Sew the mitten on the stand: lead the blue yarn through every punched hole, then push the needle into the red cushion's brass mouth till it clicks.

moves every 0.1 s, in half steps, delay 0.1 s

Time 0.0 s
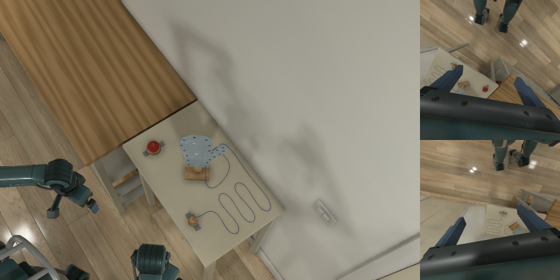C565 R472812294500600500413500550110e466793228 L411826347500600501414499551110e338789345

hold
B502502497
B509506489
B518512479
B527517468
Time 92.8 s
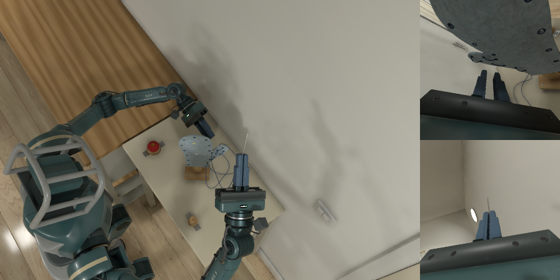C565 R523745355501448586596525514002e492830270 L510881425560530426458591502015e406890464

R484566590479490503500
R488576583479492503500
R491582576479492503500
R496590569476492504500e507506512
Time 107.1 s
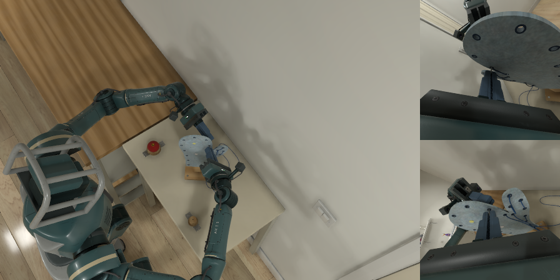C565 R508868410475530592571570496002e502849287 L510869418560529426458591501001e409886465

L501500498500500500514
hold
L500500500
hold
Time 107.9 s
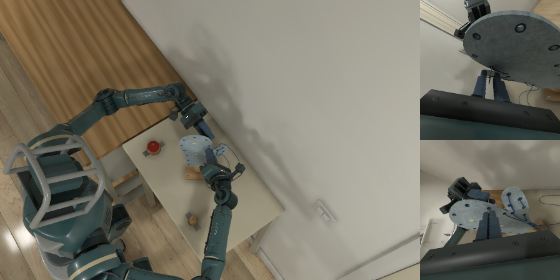C565 R508869408475530592571570496002e502849286 L510869418560529426458591501015e409886465

R498500448 L500494522
R497500446 L498488525
R501494448501500498500 L497484527
R516464453506504494500 L495476523503500499500
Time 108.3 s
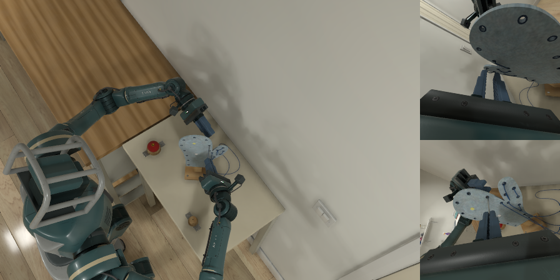C565 R507868396476530592571570496002e499850274 L509867424560529426458591501015e409884466

R532428459511508490500e481482459 L493470517
R541406467515510488500e483476467 L490468508
R544398476518510488500e486478477 L491468503
R542396480519510486500 L492474497
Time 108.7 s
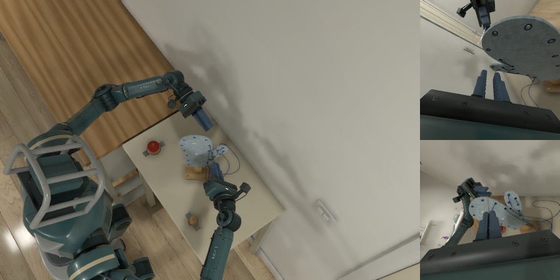C565 R515851389484522596576565498002e495846267 L508861426560529426458591502015e409881467

R539396480519512486500 L495480497
R535394475520512487500 L497490498
R532394473520510487500
R529394471520510487500
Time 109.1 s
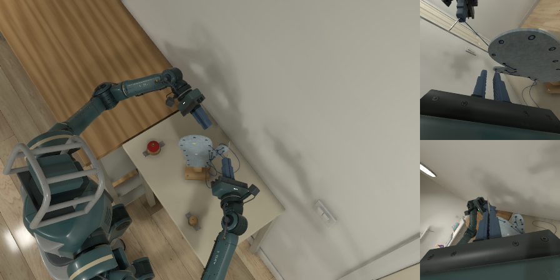C565 R522829384493510599582557500002e494843265 L507858426560530426458591502015e409880467

R525392469520510487500
R520390465520510487500
R515392462520510487500
R512394460522510488500e489480491
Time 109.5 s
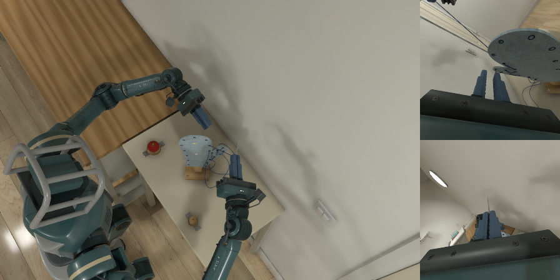C565 R527806377501496600587549501002e492840264 L507858426560529426458591502015e409880467

R509394458522508488500
R506394454522508488500
R501396451521508490500
R498398448521508490500
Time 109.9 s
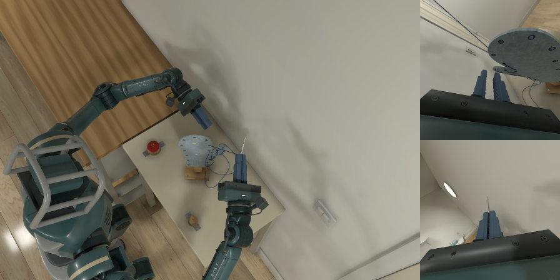C565 R528784368506481598591541503002e490836262 L507858426560530426458591502015e409880467

R495400446521508490500
R491402444522506488500
R488404442522506488500
R485406440521506490500
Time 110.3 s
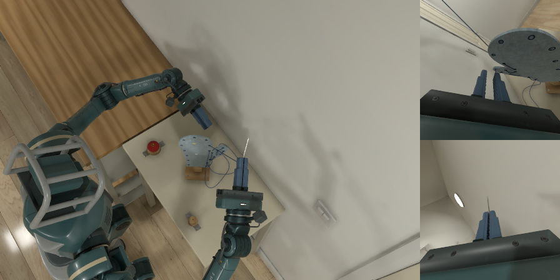C565 R526764356508466594594533504002e489834261 L507858426560529426458591502015e409880467

R482408436523506491500e488482490
R478408431523504491500
R476414431521504490500
R476422434520504492500
